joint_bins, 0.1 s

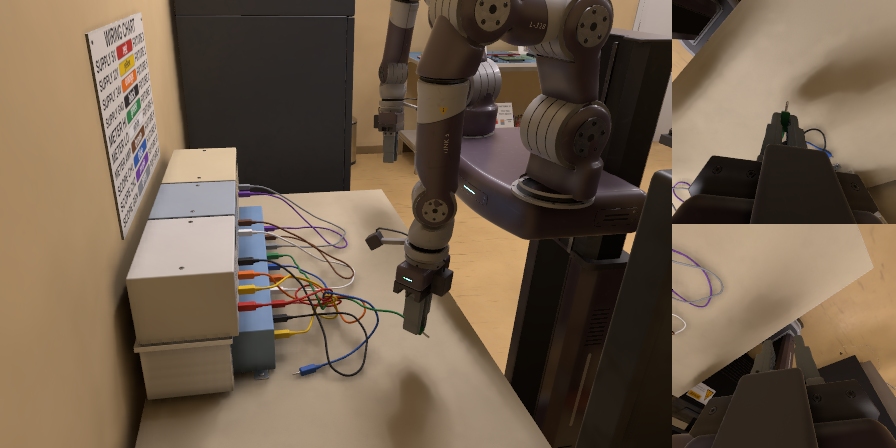R joints 68 27 12 131 -165 -20 126, 170 -413 962, 2 17 -98, -48 -86 -16, 30. L joints 11 12 57 111 -27 -4 148, 291 227 884, 4 -2 -100, 73 68 2, 11. Torso joints 777. Base. Camera 551 933 1415, -15 -89 -43, -99 16 1

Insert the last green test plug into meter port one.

128 128 128 128 128 128 128 81 121 123 112 143 117 131 119 0 128 128 128 128
